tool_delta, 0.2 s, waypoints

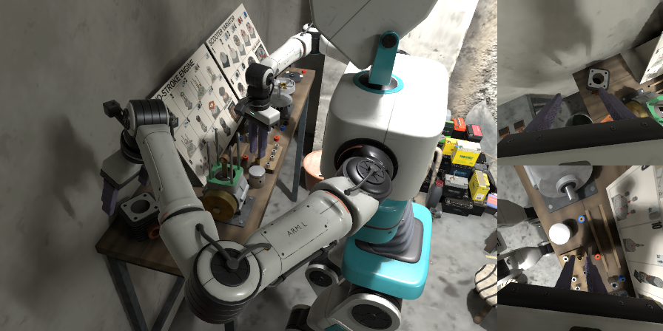R 28 761 963, 0 100 0, -69 0 73, 25. L -261 594 604, -36 90 23, 54 0 84, 93. Base. Camera 824, 0 65 76, 100 0 0

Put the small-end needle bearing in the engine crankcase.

R500500522500500501500 L500500500 B500500499
